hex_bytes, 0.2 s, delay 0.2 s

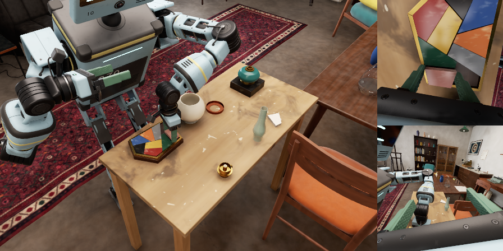R -194 465 684, 81 7 59, 57 -34 -75, 110. L -77 894 871, 0 100 0, -46 0 89, 64. Base. Camera 1725, 0 70 72, 100 0 0

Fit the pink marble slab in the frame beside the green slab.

8008008008008008000007FF7FD81D800800800821800800800
